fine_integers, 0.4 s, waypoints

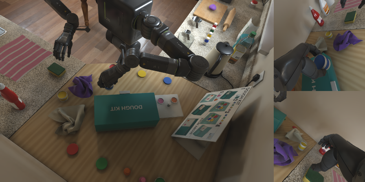R 377 -77 154, 48 28 -83, 72 42 56, 72, tips 15 3 124, 21 91 125, 4 91 125, -12 91 122, -28 92 108. L 340 250 191, 0 0 -100, -87 50 0, 44, tips 15 -16 124, 24 -76 125, 6 -75 125, -10 -42 56, -22 -41 51. Base. Camera 696 642 988, -46 -27 -85, -67 74 12
37716,-7662,15384,13730,23940,7304,7248,1450,331,12433,2111,9080,12543,365,9077,12495,-1247,9132,12185,-2771,9231,10813,33965,24993,19126,-15690,27188,-60,4440,1535,-1595,12405,2357,-7562,12528,642,-7509,12548,-1031,-4203,5630,-2174,-4102,5127,0,0,0

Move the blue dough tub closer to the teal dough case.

37744,-7645,15378,13720,23907,7379,7263,1457,299,12431,2106,9100,12541,369,9097,12496,-1243,9152,12184,-2761,9260,10831,33525,19815,12975,-15276,27440,-115,2987,1597,-2675,12247,2354,-7103,12462,638,-6871,12408,-956,-4147,5649,-2099,-4023,5208,0,-2,-3
